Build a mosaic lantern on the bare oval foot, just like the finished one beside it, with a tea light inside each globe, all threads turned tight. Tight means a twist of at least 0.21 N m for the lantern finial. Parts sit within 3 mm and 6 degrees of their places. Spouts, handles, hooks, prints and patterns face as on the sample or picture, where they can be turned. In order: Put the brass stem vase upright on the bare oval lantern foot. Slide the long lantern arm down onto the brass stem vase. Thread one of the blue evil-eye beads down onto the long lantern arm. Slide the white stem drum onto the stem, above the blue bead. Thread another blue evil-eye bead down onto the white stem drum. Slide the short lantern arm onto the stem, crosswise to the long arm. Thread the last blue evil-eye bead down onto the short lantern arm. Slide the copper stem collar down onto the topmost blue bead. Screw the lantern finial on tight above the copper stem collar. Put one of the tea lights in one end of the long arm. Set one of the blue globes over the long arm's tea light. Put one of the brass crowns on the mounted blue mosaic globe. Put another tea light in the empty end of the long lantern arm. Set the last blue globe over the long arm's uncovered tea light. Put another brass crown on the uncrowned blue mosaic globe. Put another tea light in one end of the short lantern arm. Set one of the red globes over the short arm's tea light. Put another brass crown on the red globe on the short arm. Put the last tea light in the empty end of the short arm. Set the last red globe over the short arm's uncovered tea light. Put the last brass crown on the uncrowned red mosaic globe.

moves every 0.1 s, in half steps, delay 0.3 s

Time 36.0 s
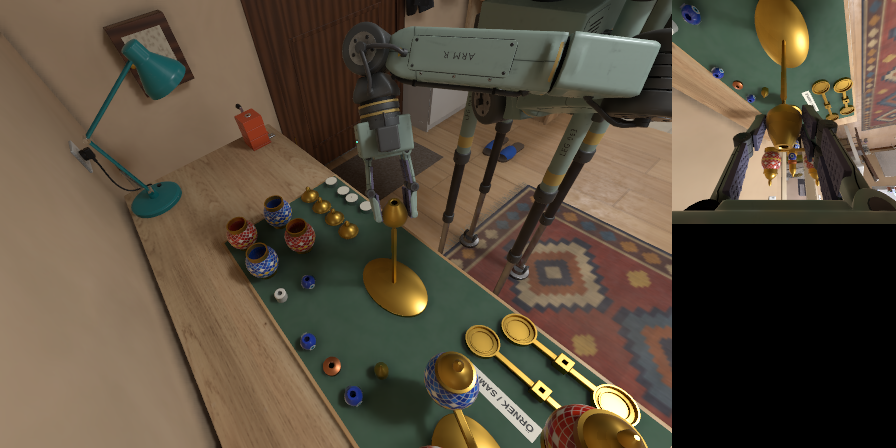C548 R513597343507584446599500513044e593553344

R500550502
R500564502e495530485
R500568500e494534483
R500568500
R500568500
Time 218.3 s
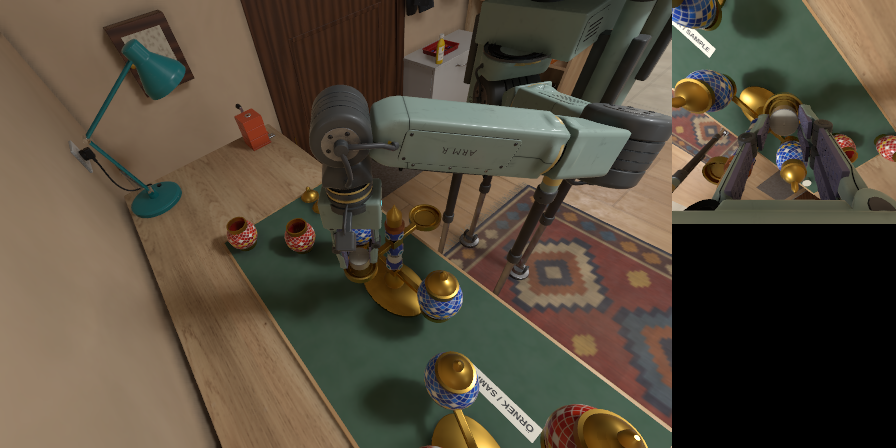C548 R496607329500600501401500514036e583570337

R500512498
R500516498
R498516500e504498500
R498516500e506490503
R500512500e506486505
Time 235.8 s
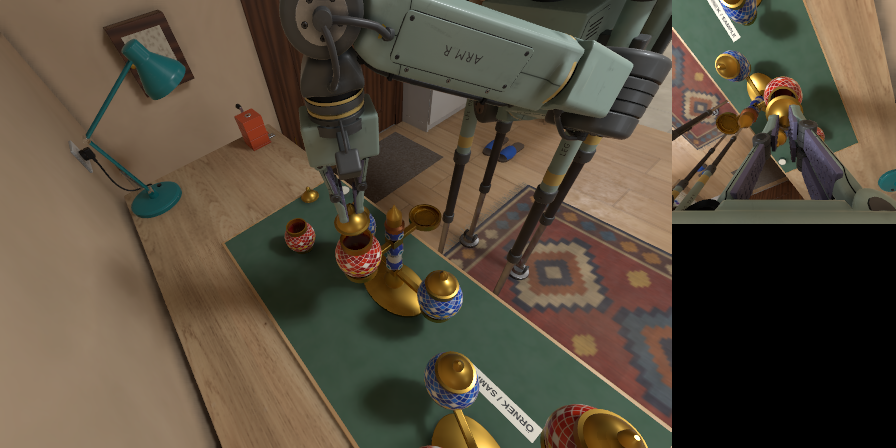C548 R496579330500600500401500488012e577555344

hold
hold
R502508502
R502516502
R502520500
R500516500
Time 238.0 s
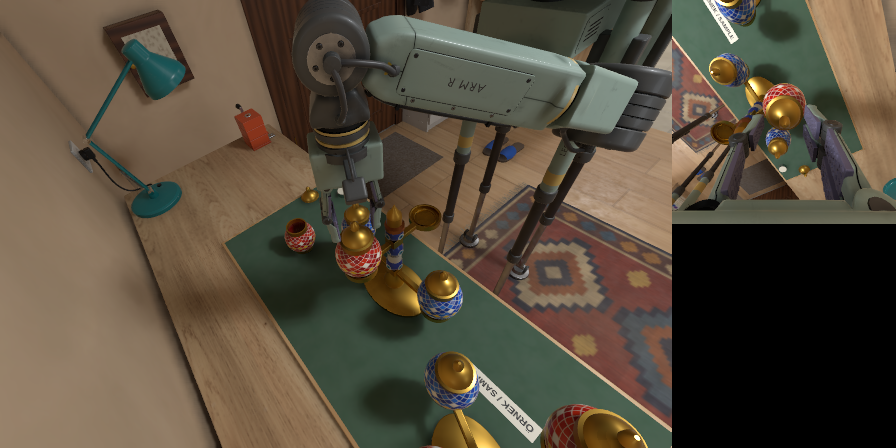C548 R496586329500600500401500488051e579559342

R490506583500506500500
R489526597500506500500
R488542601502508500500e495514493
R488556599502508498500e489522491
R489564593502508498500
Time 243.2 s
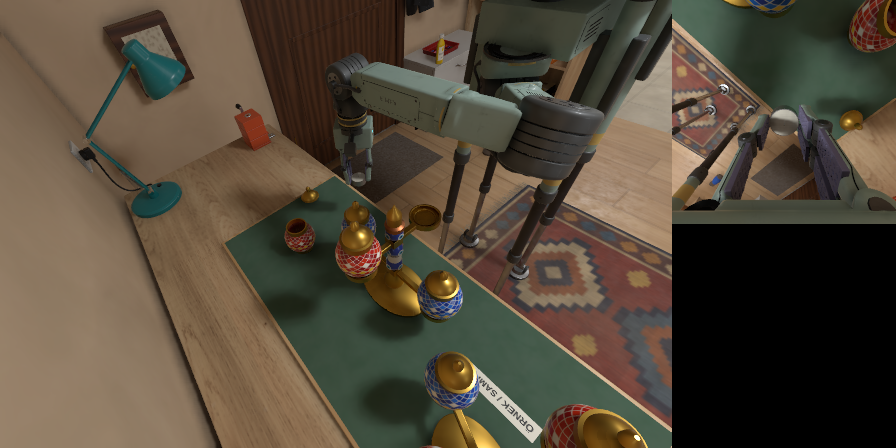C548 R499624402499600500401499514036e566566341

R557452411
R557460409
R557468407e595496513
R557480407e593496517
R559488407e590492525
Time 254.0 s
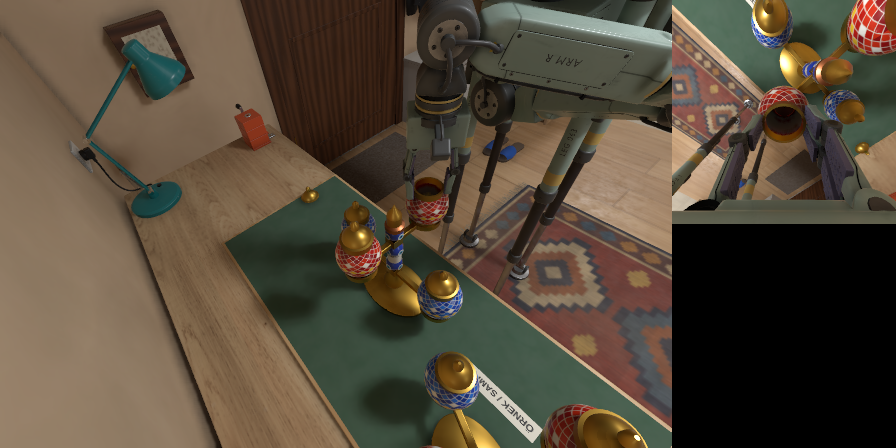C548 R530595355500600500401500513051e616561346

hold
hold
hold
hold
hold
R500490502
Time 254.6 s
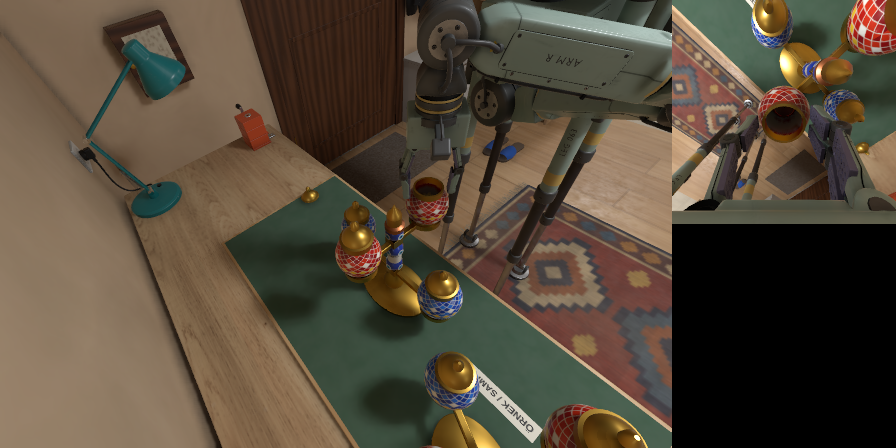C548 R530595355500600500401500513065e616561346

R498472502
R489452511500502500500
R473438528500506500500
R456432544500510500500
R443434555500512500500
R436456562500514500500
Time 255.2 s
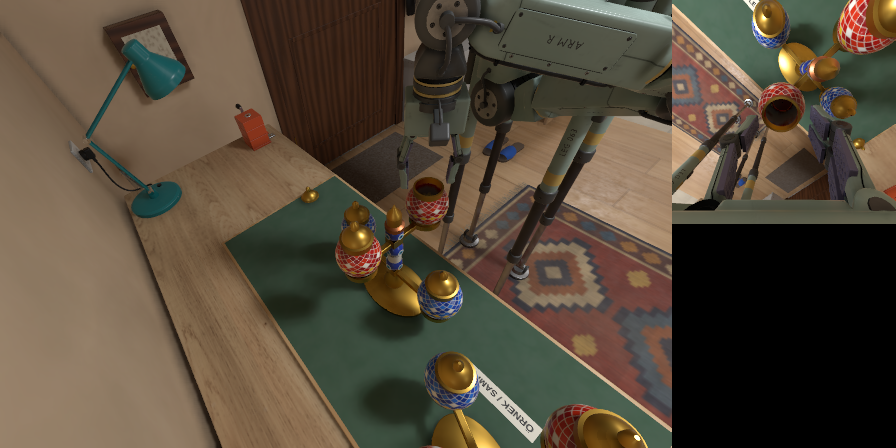C548 R528588356500600500401500514064e614558346

R429492570500514500500e420478500
R427530571500514500500e409514481
R427550571500516502500e410526479
R431560568500516502500e419520488
R438564564500514502500e417530488
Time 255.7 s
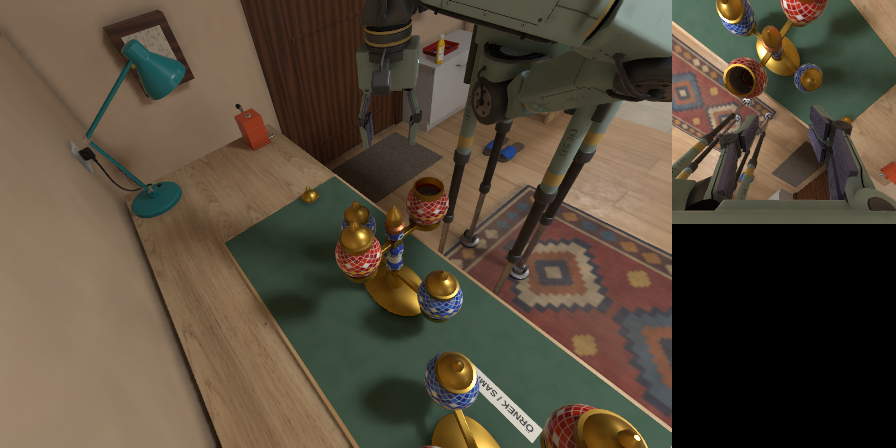C548 R513578372501600500403501526065e596547348

R440566561502514500500e411542487
R436572560502514500500e412540494
R438572558500512502500e423526505
R440572561500512502500
R442574559500514502500
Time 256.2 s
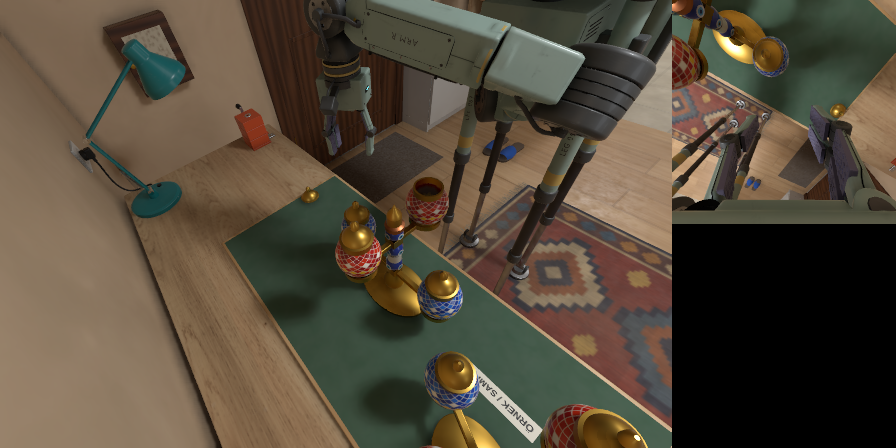C548 R495594389501600500408501539065e572555345

R443574555500514502500
R443574555502512502500
R443576555502512502500
R443580555500512502500
R443580555500512502500
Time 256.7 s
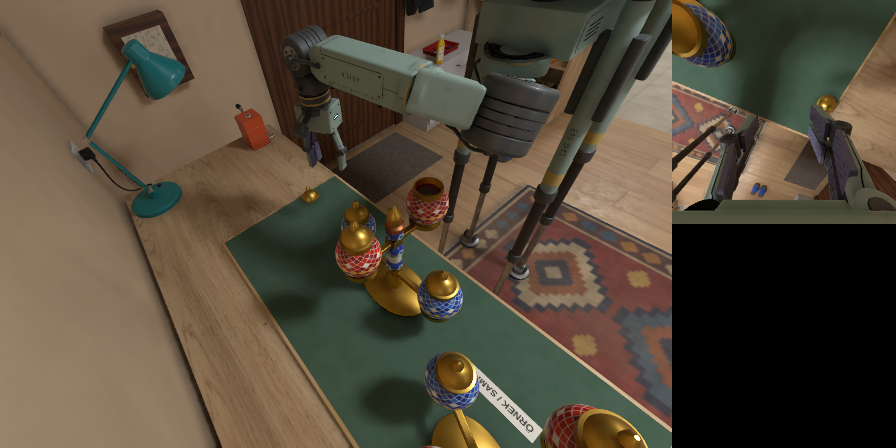C548 R481612403501600499412501548065e552561348

R445576553502512502500e433544532
R447572549502512502500e436546534
R454562540500510502500
R467544529500506502500
R480524516500504502500
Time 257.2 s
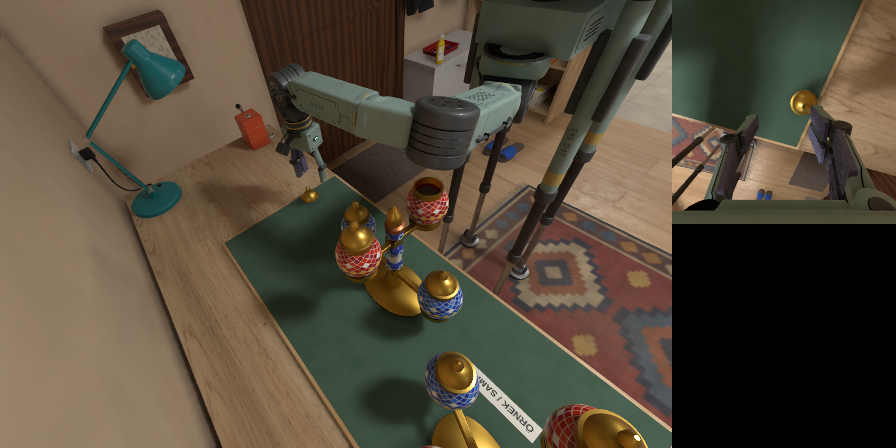C548 R465634419501600500419500558064e532570356

R493510505
R498502500
hold
hold
hold
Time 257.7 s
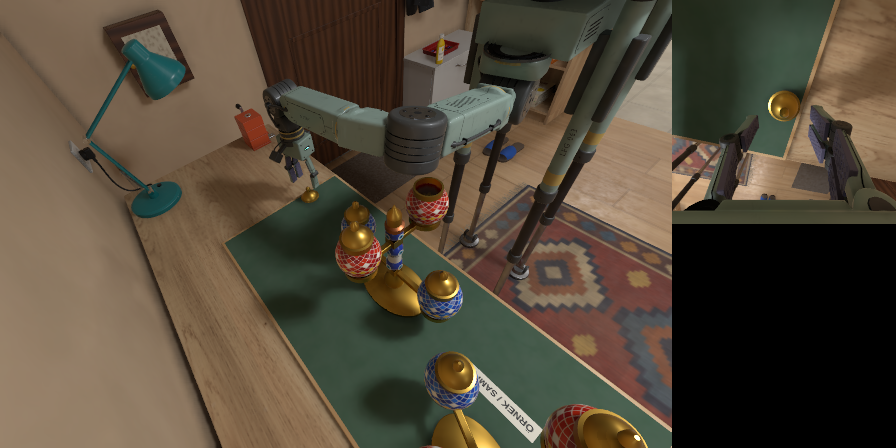C548 R459642424500600500422501562065e524576362

hold
Re504478504
Re507456511
Re509444515
Re509450515
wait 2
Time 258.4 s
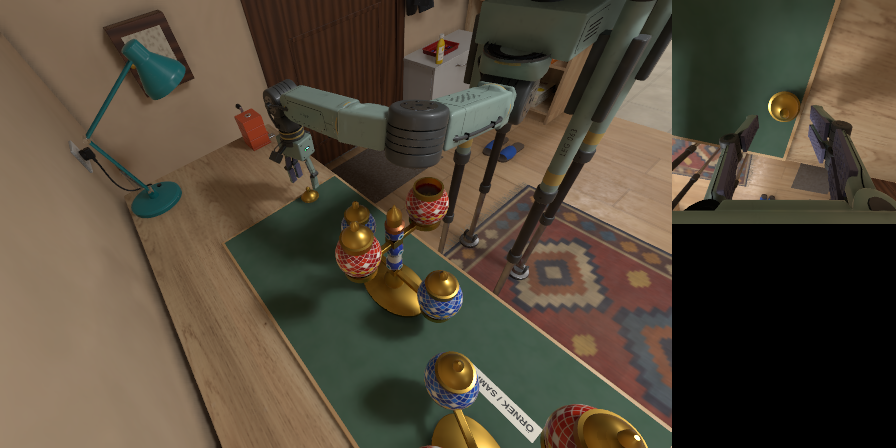C548 R459642424500600500422500562065e524572363

hold
R498510500502500500462
R498522500e495524493
R498530498e491538491
R498530500e493534491
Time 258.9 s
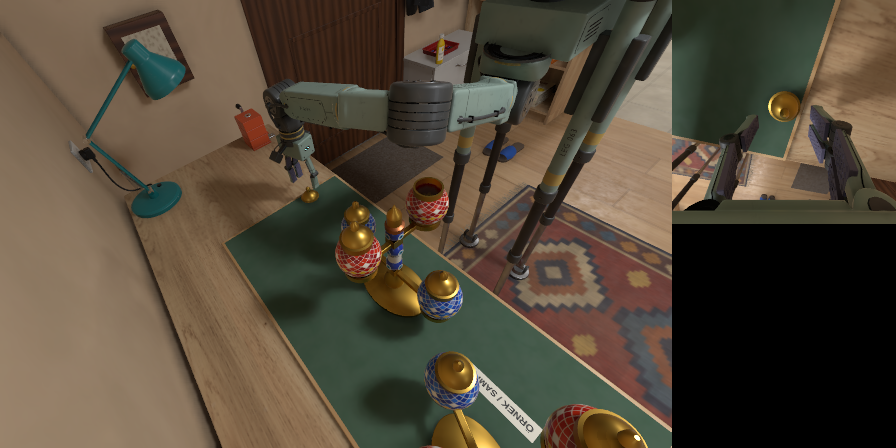C548 R459642424500600500422500562065e525566365

R500524500e494522495
R500518500
hold
hold
hold
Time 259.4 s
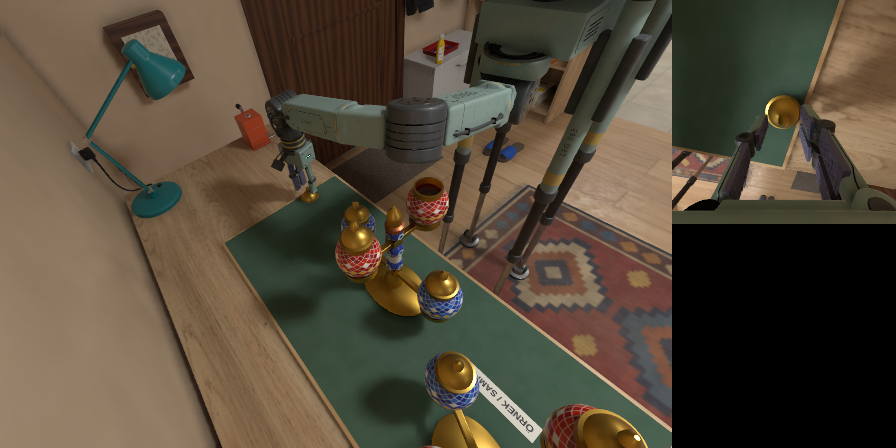C548 R458648424500600501422500562036e524572363

R500500500500500500482
hold
hold
hold
hold
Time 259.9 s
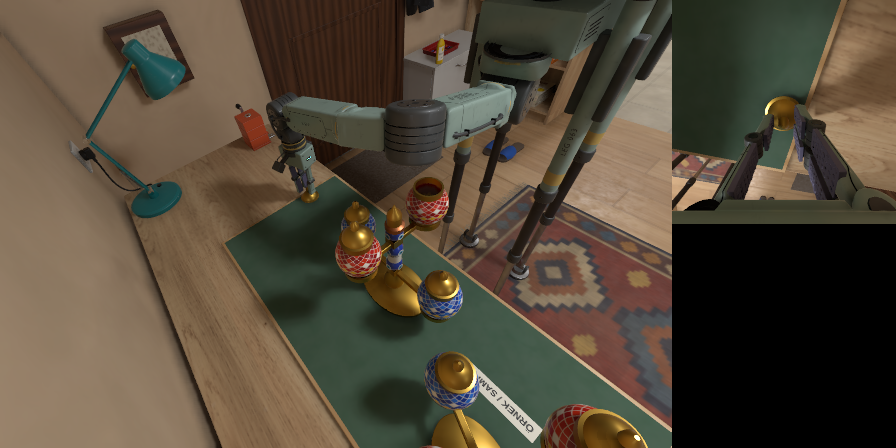C548 R458650424500600501422500562023e524573363

hold
R502496500500500500495
R504482496500500500504
R509464491
R524444476
R540434462e548482464
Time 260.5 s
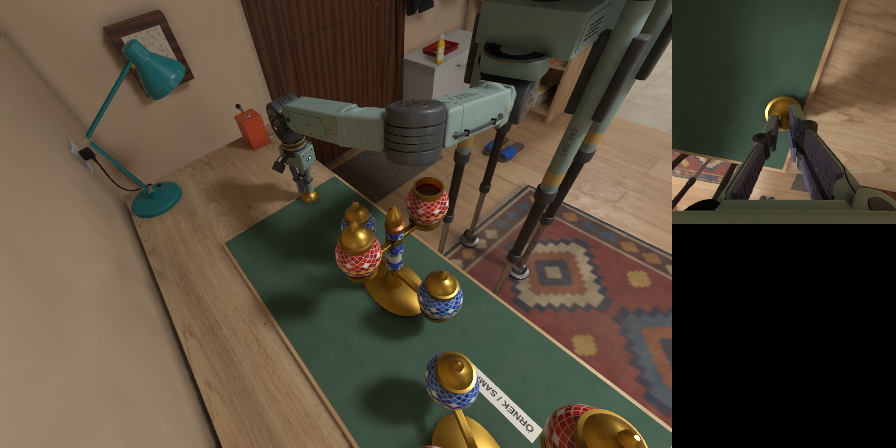C548 R459649424500600501422500562012e524573363

R551428451e559494453
R555426445e564488456
R555426445e564492458
R555426445e562502460
R558428443e566496464
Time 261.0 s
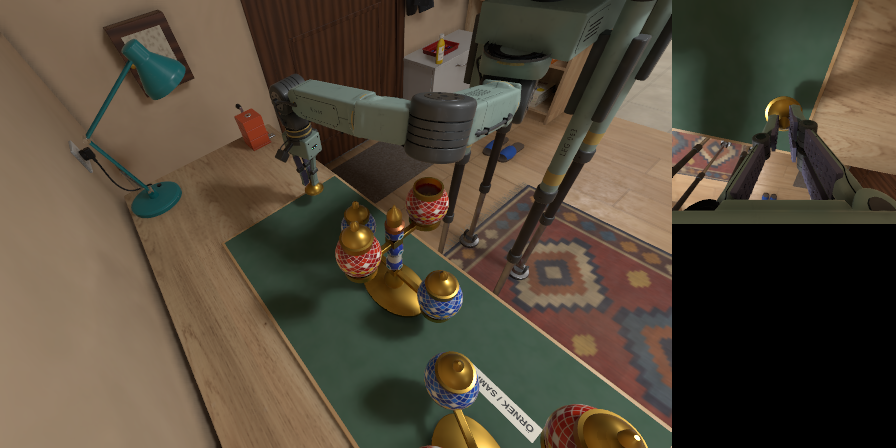C548 R465637418499600501422499562012e533568356

R558426441e571482471
R558428443e571478477
R558428443
R560428441
R560428439
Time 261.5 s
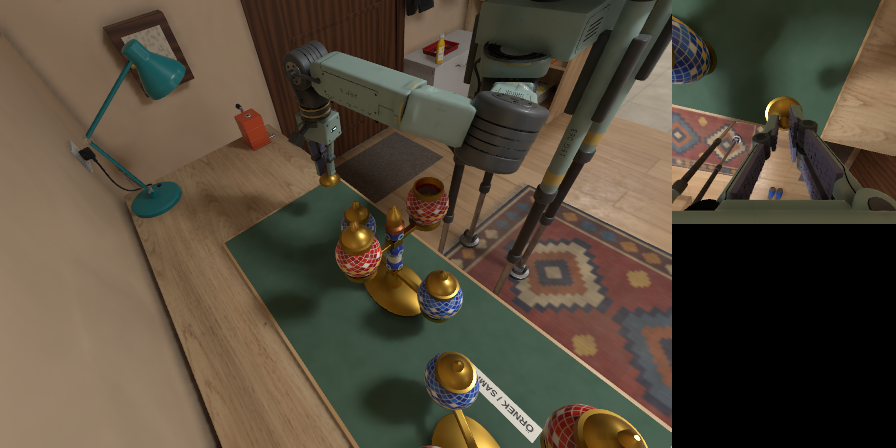C548 R481616402499600501422499562012e552566346

R560430439e577476493
R558434441e574476499
R560434439e572482499
R564434438e568490499
R564438436e564496498
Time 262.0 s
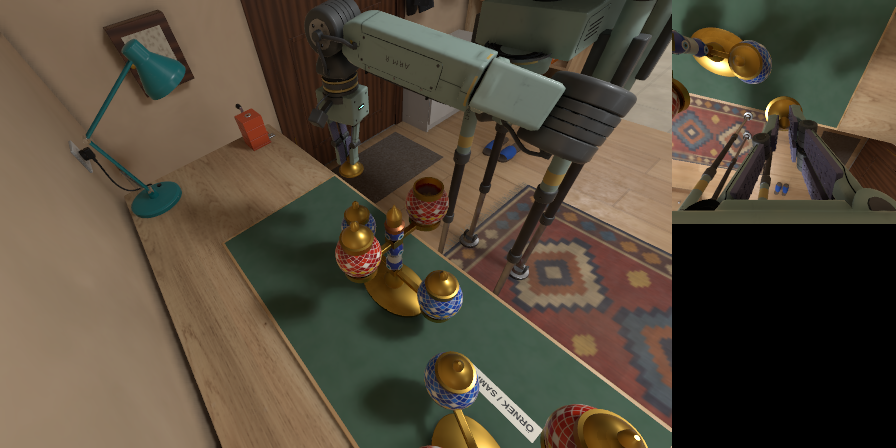C548 R495599389499600501422499562012e572560342

R564444436e560502500
R569452430e573492509
R571466430e583486516
R571486430e587492516
R562506438e581496518
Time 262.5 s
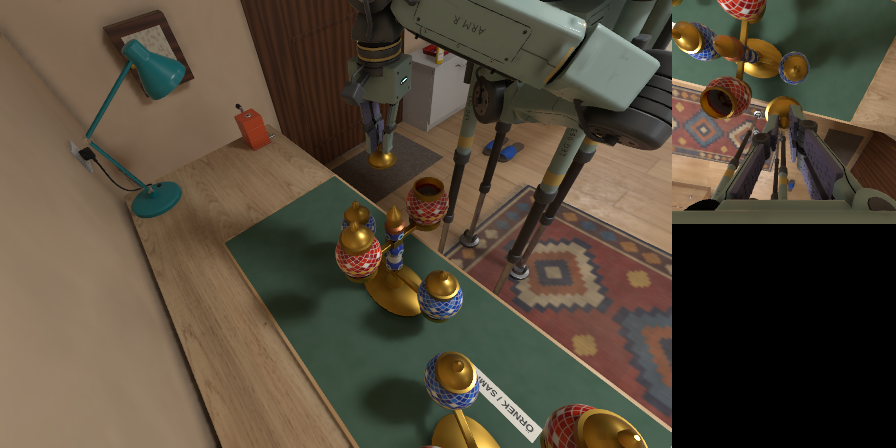C548 R513581371499600501422499562012e590558342

R542524456e564494520
R522530478e539498514
R505522494
R500508498
hold
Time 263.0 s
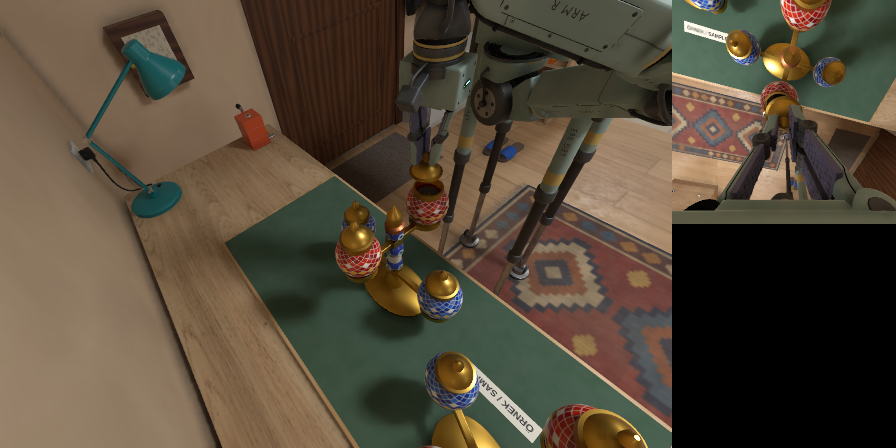C548 R529579355500600501422499562012e610557346

hold
R500508500
R500516498
R500520498500498500500
R500516498
R500510500
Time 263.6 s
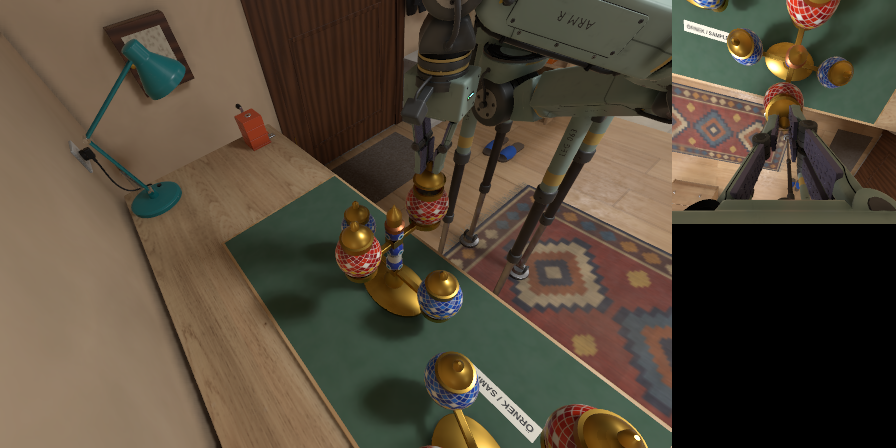C548 R530582355500600501422500562012e612557346

hold
hold
hold
R500500500500500500513
hold
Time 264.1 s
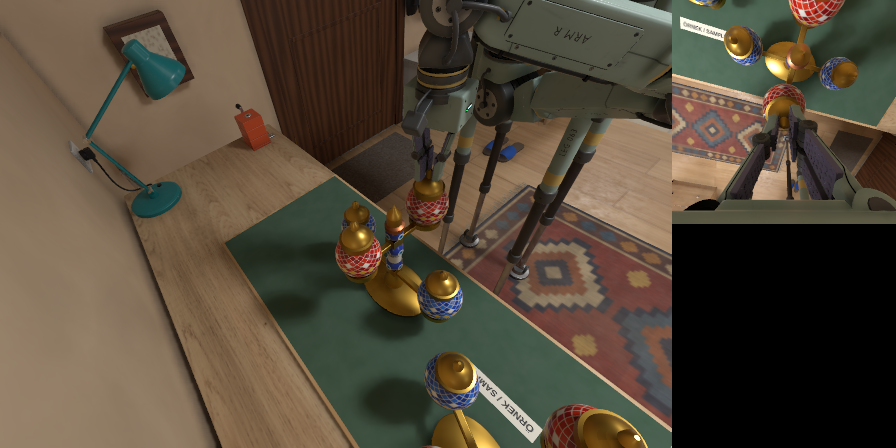C548 R530586354500600501421500561012e613559346

hold
hold
hold
hold
R500490500
R500472500
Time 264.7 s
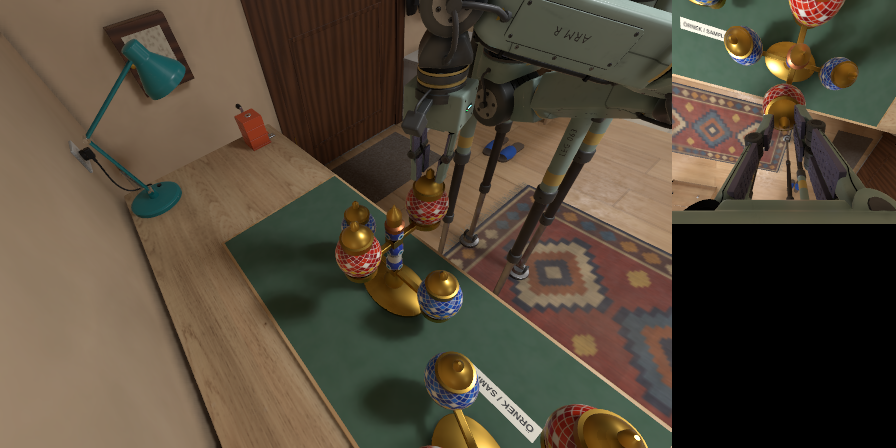C548 R530586354500600501421500561025e613559346

R491458511
R477450530
R461456554
R445470575
R435486588e429462509
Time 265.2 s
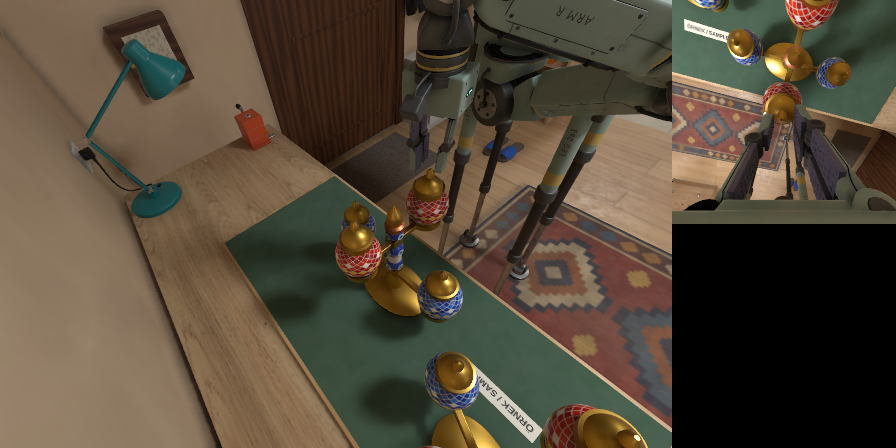C548 R529580356500600501421500562025e612556347

R435498590e414486496
R435502588e410494493
R438506584e404504493
R447508571e420502500
R463508551e442504502
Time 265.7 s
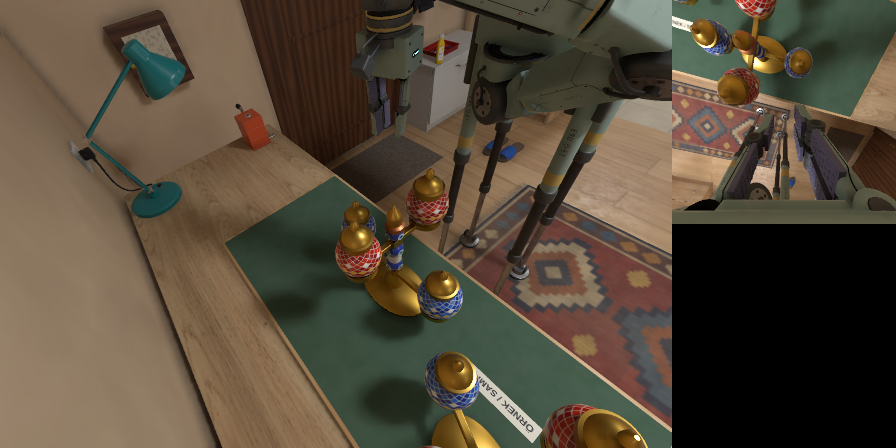C548 R514574376500600500421500562025e595547349

R477504530e462506500
R491500513e482508496
hold
hold
hold
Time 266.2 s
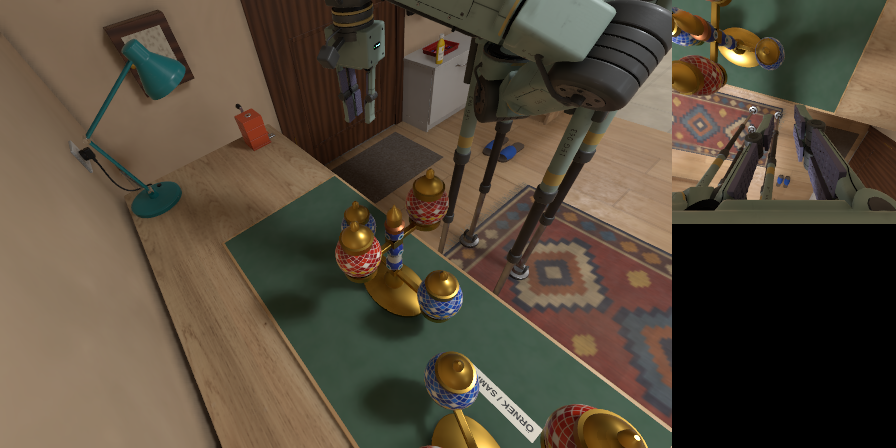C548 R503576391500600500421500562025e577547349

hold
hold
hold
hold
hold
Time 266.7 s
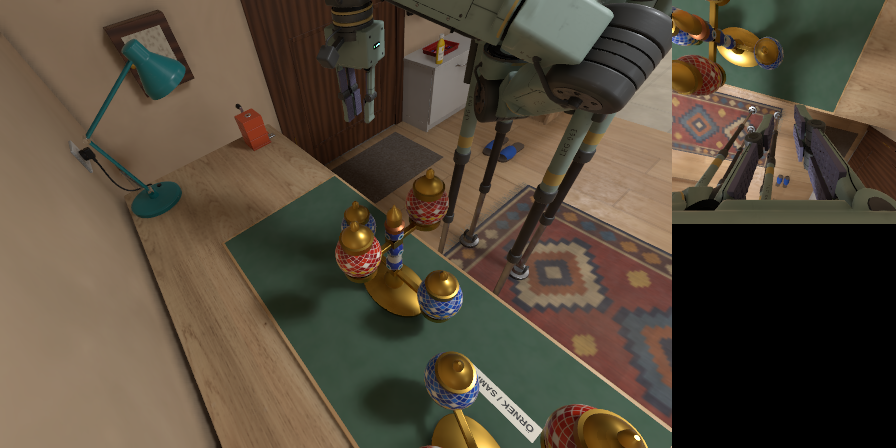C548 R503576391500600501421500561025e576547348

hold
hold
hold
hold
hold
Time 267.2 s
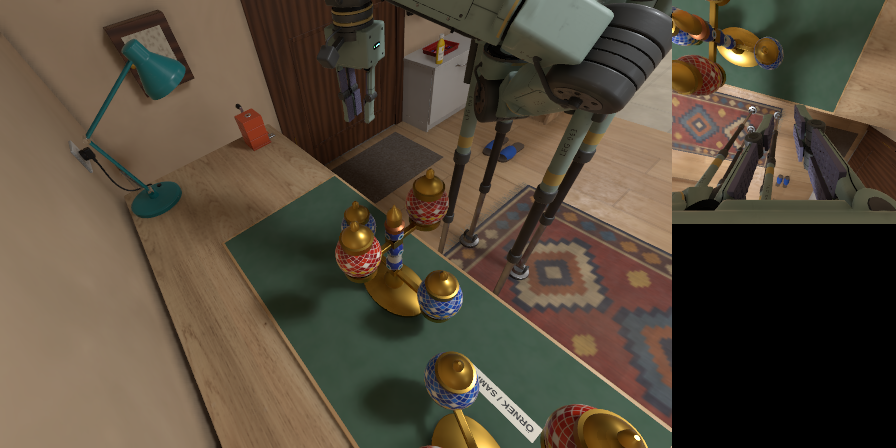C548 R503576390500600501421500561025e576547348

done
